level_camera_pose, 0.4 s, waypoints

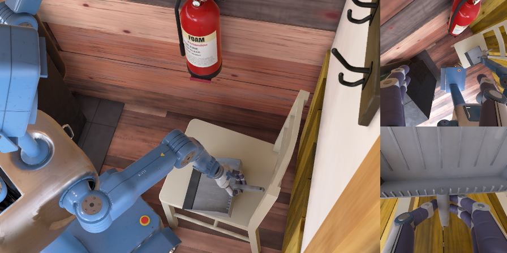R 59 1822 639, 59 79 -14, 24 -1 97, 16, tips 0 -17 145, 12 16 147, -12 16 146. L -347 1053 1041, 7 100 6, 65 0 -76, 126, tips 0 75 146, 12 -74 147, -12 -74 147. Camera 2372, -7 89 45, 100 8 0
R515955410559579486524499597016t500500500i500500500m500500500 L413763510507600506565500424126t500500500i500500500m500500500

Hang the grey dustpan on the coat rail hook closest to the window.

R506926412589542482521498598001t500529485i500475489m500477490
